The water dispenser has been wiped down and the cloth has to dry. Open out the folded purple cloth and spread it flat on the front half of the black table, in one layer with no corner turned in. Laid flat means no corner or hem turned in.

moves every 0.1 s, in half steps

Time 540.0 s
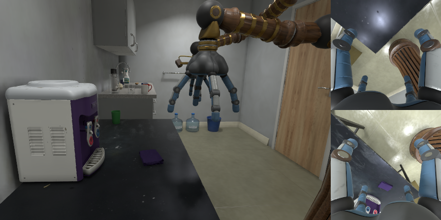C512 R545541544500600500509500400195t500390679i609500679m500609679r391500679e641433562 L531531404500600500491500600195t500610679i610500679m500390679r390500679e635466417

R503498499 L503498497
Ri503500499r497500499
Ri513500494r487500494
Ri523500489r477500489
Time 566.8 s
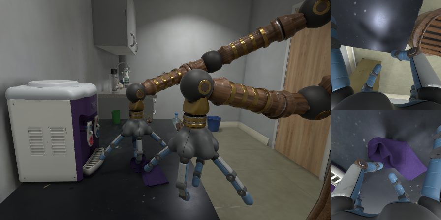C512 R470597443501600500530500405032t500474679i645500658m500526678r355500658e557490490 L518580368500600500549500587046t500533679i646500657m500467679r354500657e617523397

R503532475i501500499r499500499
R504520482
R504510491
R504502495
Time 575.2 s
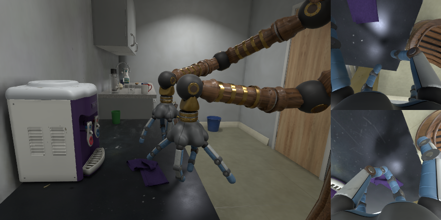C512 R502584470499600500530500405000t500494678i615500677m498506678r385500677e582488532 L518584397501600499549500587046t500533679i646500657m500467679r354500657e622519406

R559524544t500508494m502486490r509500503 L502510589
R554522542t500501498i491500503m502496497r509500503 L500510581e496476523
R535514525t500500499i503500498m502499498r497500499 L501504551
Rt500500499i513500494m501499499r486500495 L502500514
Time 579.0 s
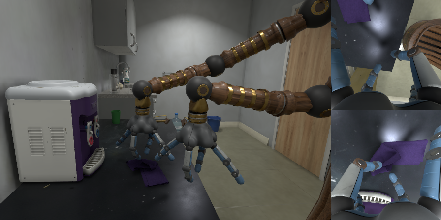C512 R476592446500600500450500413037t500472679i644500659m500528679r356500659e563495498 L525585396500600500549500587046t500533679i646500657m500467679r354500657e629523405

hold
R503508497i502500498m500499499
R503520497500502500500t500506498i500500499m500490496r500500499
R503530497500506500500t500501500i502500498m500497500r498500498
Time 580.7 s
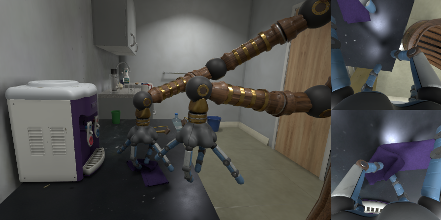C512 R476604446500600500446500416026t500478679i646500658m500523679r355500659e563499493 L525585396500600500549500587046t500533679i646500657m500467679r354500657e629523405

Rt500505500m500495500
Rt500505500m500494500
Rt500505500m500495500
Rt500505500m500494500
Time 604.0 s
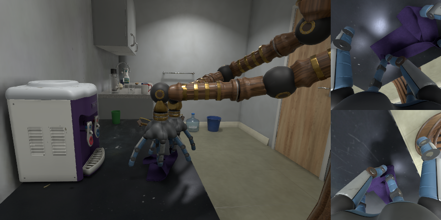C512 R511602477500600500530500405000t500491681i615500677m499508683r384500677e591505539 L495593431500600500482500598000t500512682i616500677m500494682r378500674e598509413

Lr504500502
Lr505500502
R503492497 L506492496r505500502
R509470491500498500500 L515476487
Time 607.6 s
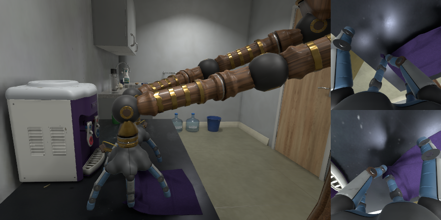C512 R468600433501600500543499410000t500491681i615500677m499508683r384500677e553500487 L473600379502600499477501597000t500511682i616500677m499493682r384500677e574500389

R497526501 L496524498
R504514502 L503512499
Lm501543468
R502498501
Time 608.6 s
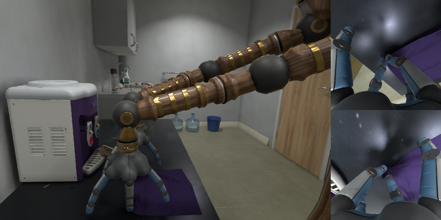C512 R468603433500600500543500410000t500491681i616500677m499508683r384500677e554502486 L473602379501600500477500597000t500511682i616500677m499493682r384500677e573502387

Rt500491498i525500485m501505495r477500487 Lt500508498i520500489m501493495r477500486
Rt500484498m501516497r473500482 Lt500513498i526500482m501482497r479500487
Rt500482499i516500489m501523499r482500487 Lt500518500i519500486m501478498r484500489
Rt500487500i510500492m501520499r490500492 Lt500511499m500482500r490500493
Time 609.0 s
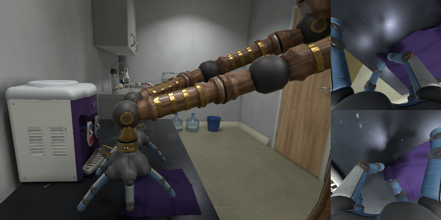C512 R468603433500600500543500410021t500477679i640500663m500518679r358500661e554502486 L473602379501600500477500597022t500523679i641500662m500481678r361500663e573502387

Rt500496500m500508500 Lt500504499m500493500r493500494
Rt500501501 Lt500499499
R504486500t500502500 L506486496t500499500i501500499
R505462504e492480507 L508464493m500501501
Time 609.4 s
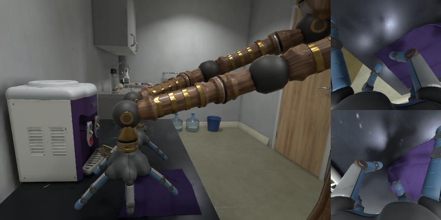C512 R468602433500600500543500410033t500474679i645500658m500527679r354500657e554501486 L473602379501600500477500597034t500526678i645500658m500473678r355500658e574502388

R510438511m500499500e493470525 L513438491e503476528
R521420516500502500500e499468541 L524420487e511472543
R538418522 L542420484e525480551
R561434525500504500500 L567434482498502499500e538490561
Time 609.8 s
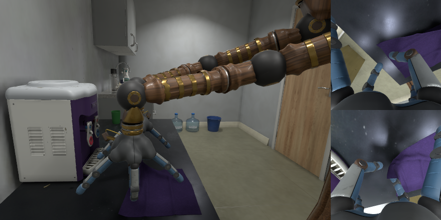C512 R472587437499600500542501409032t500474679i646500658m500526679r354500657e555494499 L478586376500600501477499597033t500526678i646500657m500474679r354500657e579497400

R580454527501508498500 L584452483499504497500e552504561
R588466529499510497500 L594468486499504497500e555516553
R591474528499508497500 L597476485e557514550
R592478529500508496500 L597478485499502497500e555512544
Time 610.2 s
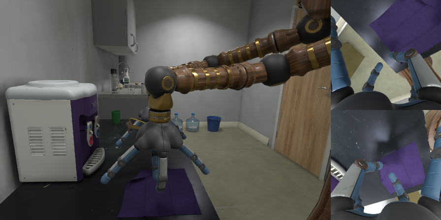C512 R490579443498600500536501407032t500474679i646500658m500526679r354500657e564494517 L497578373499600501480499598033t500526678i646500657m500474679r354500657e594499415

R592478529500510496500 L596480486499504497500e554512540
R592476529501508498500 L596480486499504497500
R594476529501508498500 L599478485498504495500
R595478528500508496500 L599478485498504495500
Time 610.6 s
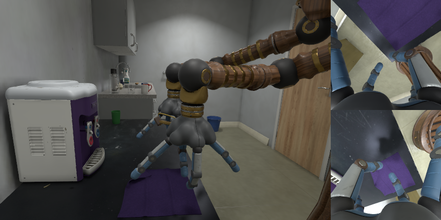C512 R510574450498600500530501404032t500474679i646500658m500526679r354500657e576495531 L518573370499600500483500598033t500526678i646500657m500474679r354500657e608502425

R593478527500508496500e552502550 L598478487
R592478529501510498500e553498548 L597480485500502496500
R592478529501510498500 L597480485499504497500
R592478529500508496500 L597478485499504497500e554504522
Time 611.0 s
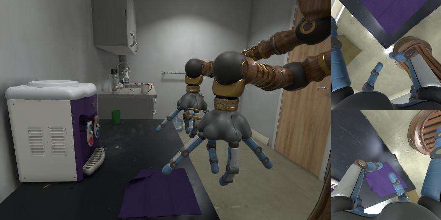C512 R531569457498600500523501403032t500474679i646500658m500526679r354500657e590495543 L539568367499600500485500599033t500526678i646500657m500474679r354500657e623505431

R575480523500506496500 L580482488
R539490511 L540492494
hold
hold
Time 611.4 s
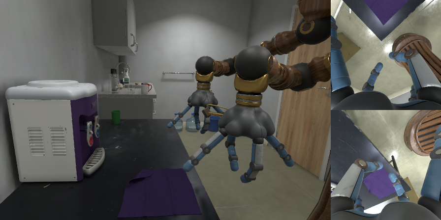C512 R541567460499600500520500402032t500474679i646500658m500526679r354500657e596495548 L550566366499600500486500599033t500526678i646500657m500474679r354500657e629505433

R500500496 L501500498501500498500
hold
hold
R507496499
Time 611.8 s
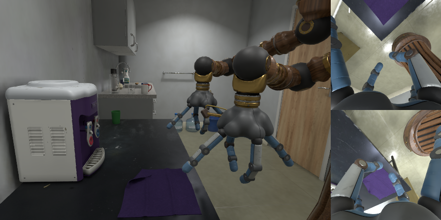C512 R540567460500600500520500402032t500474679i646500658m500526679r354500657e596495547 L550566366500600500486500599033t500526678i646500657m500474679r354500657e628505433

L501500498
hold
R501500498
hold
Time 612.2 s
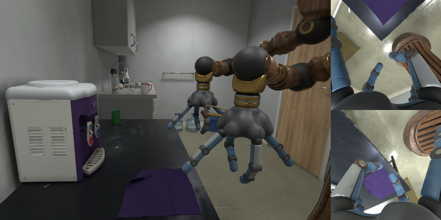C512 R541567460500600500520500402032t500474679i646500658m500526679r354500657e596495547 L549566366500600500486500599033t500526678i646500657m500474679r354500657e628505433

hold
R492504490500492500500
R477512479500484500500
R461520469500474500500
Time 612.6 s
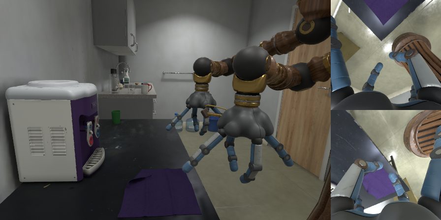C512 R538568458500600500526500403032t500474679i646500658m500526679r354500657e593495545 L550566366500600500486500599033t500526678i646500657m500474679r354500657e628505433

R453526463501468503500
R450528460501466503500
R450526460499464502500
R450526460499464502500
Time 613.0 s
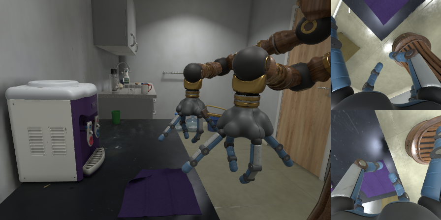C512 R527575450501600500550500414032t500474679i646500658m500526679r354500657e582495537 L549566366500600500486500599033t500526678i646500657m500474679r354500657e628505433

R450526460499466502500
R450528460499466502500e454494455
R449528462499466502500
R449526462499466502500
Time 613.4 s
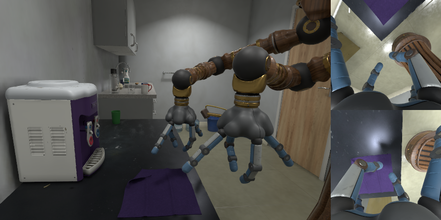C512 R515581441501600500571499430032t500474679i646500658m500526679r354500657e571494526 L549566366500600500486500599033t500526678i646500657m500474679r354500657e628505433

R450526460499464502500
R450526460500464504500
R450528460500466504500
R447528461499466502500
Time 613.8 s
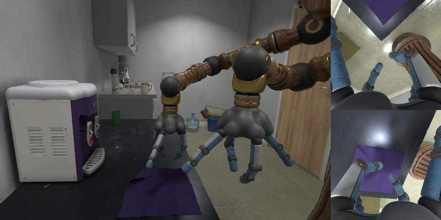C512 R503588433501600500588499452032t500474679i646500658m500526679r354500657e563495514 L549566366500600500486500599033t500526678i646500657m500474679r354500657e628505433

R447532463499466502500
R445546477498476504500e475508445
R445560495498486504500e482518448
R463550503501494503500e493524462
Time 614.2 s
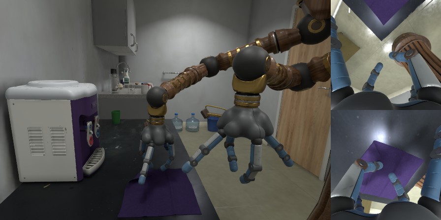C512 R491599428501600500595499470032t500474679i646500658m500526679r354500657e557497502 L549566366500600500486500599033t500526678i646500657m500474679r354500657e628505433

R488534503e500520480
R497520501
R503514499
R503510499499500502500
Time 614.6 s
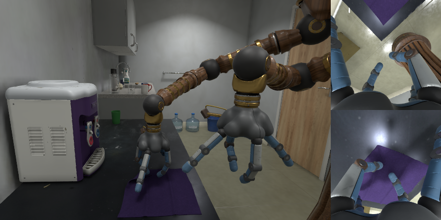C512 R489605428500600500596500470032t500474679i646500658m500526679r354500657e557500499 L550566366500600500486500599033t500526678i646500657m500474679r354500657e628505433

R503506499
R503502499
R503500499
hold
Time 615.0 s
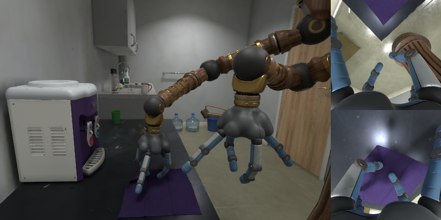C512 R489606428500600500596500470032t500474679i646500658m500526679r354500657e558500499 L549566366500600500486500599033t500526678i646500657m500474679r354500657e628505433

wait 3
R501498498
R498498499t500500501
hold
hold
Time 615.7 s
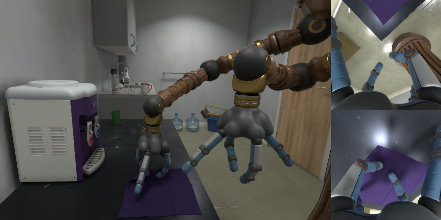C512 R488606428500600500596500470031t500475679i646500658m500526679r354500657e557500499 L549566366500600500486500599033t500526678i646500657m500474679r354500657e628505433

hold
R495498502
R488498503
R478498505t500499500
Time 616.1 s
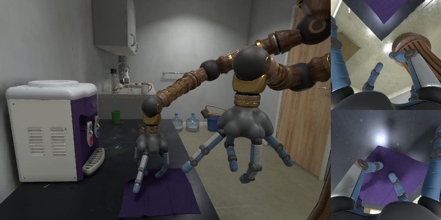C512 R486606429500600500596500471031t500475679i646500658m500526679r354500657e557500498 L549566366500600500486500599033t500526678i646500657m500474679r354500657e628505433

R473498507
R471498507
R473498507
R482498505
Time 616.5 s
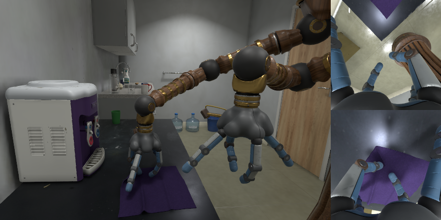C512 R479606431500600500596500470031t500475679i646500658m500526679r354500657e556500494 L549566366500600500486500599033t500526678i646500657m500474679r354500657e628505433

hold
Rt500498500
hold
L502500501
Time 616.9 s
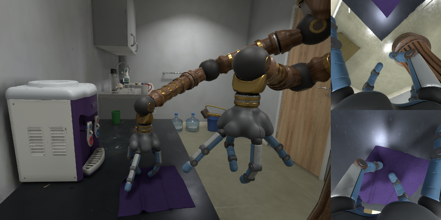C512 R479606431500600500596500470033t500474679i646500658m500526679r354500657e555500494 L549566366500600500486500599033t500526678i646500657m500474679r354500657e628505433

L492508507500492500500
L481518518500482500500
L471526526500474500500
Rt500500501 L465530534500470500500
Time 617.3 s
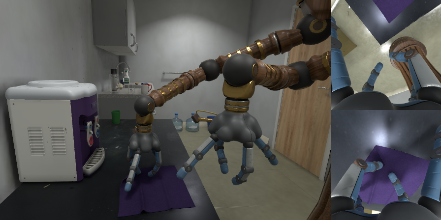C512 R479606431500600500596500470033t500473679i646500658m500526679r354500657e555500494 L544571371501600500471501596033t500526678i646500657m500474679r354500657e627504434

R503498499 L462532535501468503500
L464532536501466503500
L465532534499466502500
L462532535499468502500
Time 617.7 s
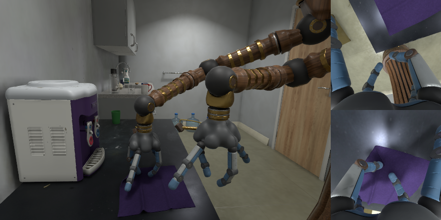C512 R479606431500600500596500470032t500474679i646500658m500526679r354500657e555500494 L535579379501600499447501585033t500526678i646500657m500474679r354500657e624501434

Rt500501500 L462532535501468503500
L462532535501468503500
L462534535501468503500
L461534537501468503500
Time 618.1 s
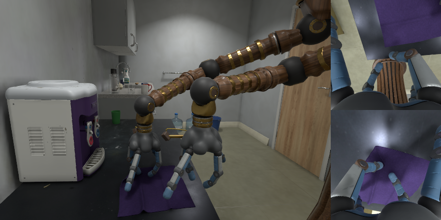C512 R479606431500600500596500470031t500475679i646500658m500526679r354500657e555500494 L526587388501600500428501569033t500526678i646500657m500474679r354500657e620499433

Rt500500499 L457540537501474503500e467496485
L453548540501482503500
Rt500499499 L455558537501490503500
Rt500499500 L462560531
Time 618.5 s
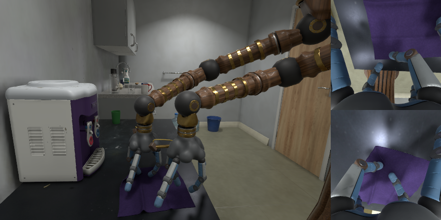C512 R479606431500600500596500470032t500474678i646500658m500526679r354500657e555500494 L516598397501600500420501559033t500526678i646500657m500474679r354500657e613500429

L477546518
Rt500500501 L491530505
L500520500
L503516499
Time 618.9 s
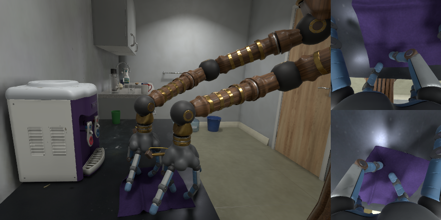C512 R479606431500600500596500470032t500474679i646500658m500526679r354500657e555500494 L514605399500600500420500560033t500526678i646500657m500474679r354500657e610504425

L503510497
L503506497
hold
hold
R501498498t500499500 Lt500499501
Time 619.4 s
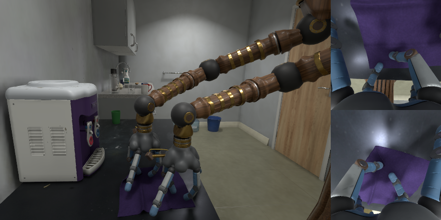C512 R479606431500600500596500470032t500474679i646500658m500526679r354500657e555500494 L514606399500600500420500560032t500526678i646500657m500474679r354500657e611505425

R498496499
R493496501 L507502499
R488498501 L512504499
R486498502 L516504498m499499500
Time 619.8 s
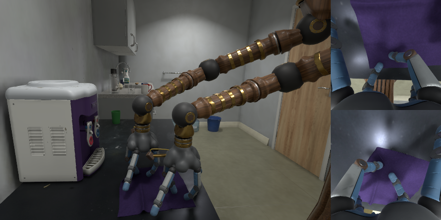C512 R477606431500600500596500470032t500474679i646500658m500526679r354500657e555500493 L515606399499600500420499560030t500525679i646500657m501475679r354500657e612505425

R483496503t500501500 L520504500t500501500
L516504498
R498498499
L505502498499500497500t500501500
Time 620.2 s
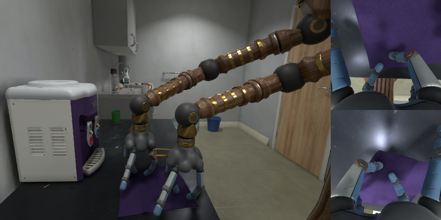C512 R475606432500600500596500470031t500475679i646500658m500526679r354500657e554500491 L516606399499600500420499560031t500525679i646500657m500475678r354500657e614505426

L503502497
Rt500499500 Lm500498501
hold
R493498501 Lt500501501
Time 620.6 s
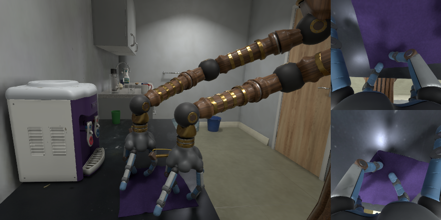C512 R474606432500600500596500470032t500474679i646500658m500526679r354500657e554500491 L516606399500600500420500560031t500525678i646500657m500475678r354500657e613505426

R483498503 Lm500498501
R474498504
R467498505e486492458 Lm500498501
R464496506
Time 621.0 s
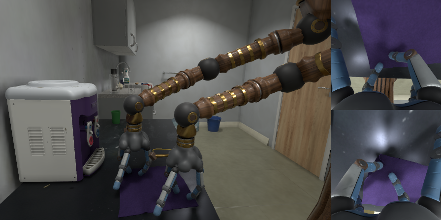C512 R468606434500600500596500471032t500474679i646500658m500526679r354500657e552499485 L516606399500600500420500560031t500525679i646500657m500475679r354500657e613505426

R464496508
R464498506 Lt500502501
R464498506
R467496505
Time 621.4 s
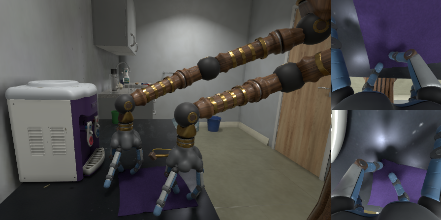C512 R459606435501600499596499471032t500474679i646500658m500526679r354500657e550498475 L516606399500600500420500560031t500525679i646500657m500474679r354500657e613505426

R473494506
R479484504
R486470502 Lm500497501
R496448500
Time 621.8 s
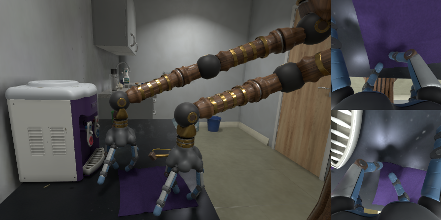C512 R454602436500600499596500470032t500474679i646500658m500526679r354500657e548496468 L516606399500600500420500560031t500525679i646500657m500474679r354500657e613505426

R504438502
R506458501
R505484498 Lt500502501m501498501
R503496497
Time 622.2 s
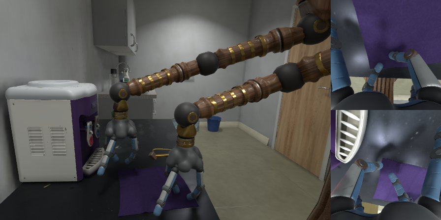C512 R454594436500600500596500471032t500474679i646500658m500526679r354500657e548493475 L516606399500600500420500560032t500526679i646500657m500474679r354500657e613505426

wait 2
Lm501499501
hold
R504496500 Lt500503501
hold
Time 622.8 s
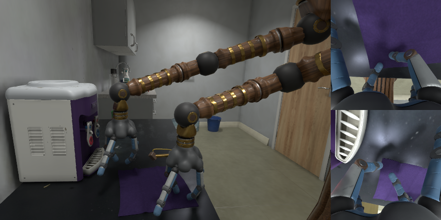C512 R455595436500600500596500470032t500474679i646500658m500526679r354500657e548493475 L517606399500600500420500560032t500526679i646500657m500474679r354500657e613505426

hold
Lt500502501
hold
R511488500500504500500 L503490497m500499501
R528470506500508500500e502484545 L503466497e493480506
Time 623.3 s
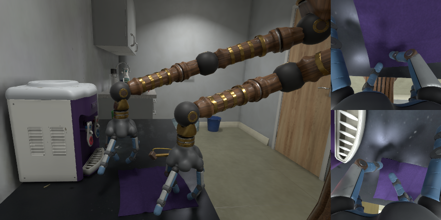C512 R456593437500600500595500468032t500474679i646500658m500526679r354500657e548492476 L517605399500600500420500560035t500527680i646500657m500473680r354500657e613505426

R544452513500514500500 L503442497500502500500t500499500e494468513
R560442523500520500500 L508426497500504500500m500501499
R571446528500522500500 L517428488500506500500t500498499
R579456529499524497500 L525442478500512500500
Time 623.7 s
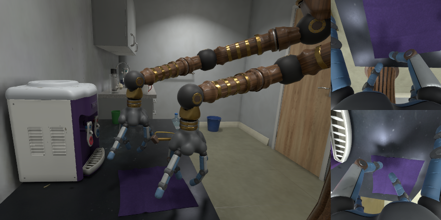C512 R469582442498600500589502454032t500474679i646500658m500526679r354500657e552487498 L519590397499600500422499563032t500526679i646500657m500474679r354500657e615498431

R585468530499526497500e535496582 L533456471501518498500
R588476533499528497500e539498579 L539466467499522497500
R589480536500526496500e543502574 L542470464498522499500
R591482537500526496500e546504569 L544472465500522500500
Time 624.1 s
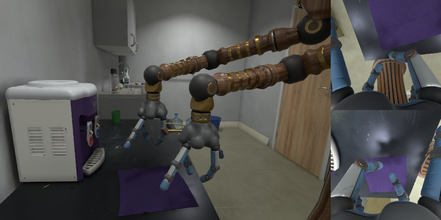C512 R488577450499600500578501437032t500474679i646500658m500526679r354500657e562486518 L527582390499600500434499575032t500526679i646500657m500474679r354500657e621498434

R590480534499526497500e549504566 L542472464501522498500
R590482534499526497500e553506563 L542472464499522497500
R590482534499528497500e554506560 L542472464499522497500
R589482536500528496500 L542472464500524500500
